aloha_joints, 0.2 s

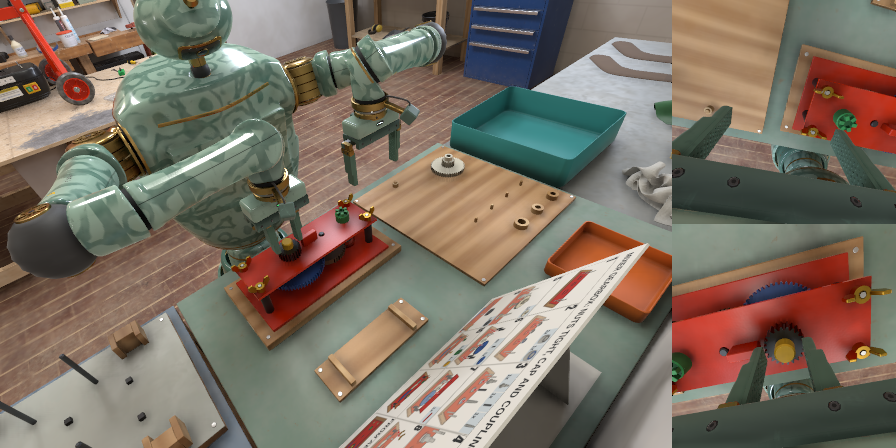R joints 112 23 -89 116 -116 110 58, 406 -45 123, 0 0 -100, 0 -100 0, 41. L joints 117 50 -84 125 -115 121 35, 410 192 175, 0 0 -100, 0 -100 0, 110. Torso joints 228. Base. Camera 878 -236 585, -63 41 -66, 63 76 -12
[2.042, 0.872, -1.471, 2.182, -2.006, 2.117, 0.611, 1.00, 1.953, 0.393, -1.554, 2.028, -2.026, 1.921, 1.017, 0.37, 0.228, 0.000, 0.000, 0.000]

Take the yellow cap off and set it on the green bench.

[2.043, 0.871, -1.470, 2.182, -2.005, 2.119, 0.611, 0.64, 1.953, 0.394, -1.555, 2.033, -2.033, 1.918, 1.023, 0.10, 0.228, 0.000, 0.000, 0.000]
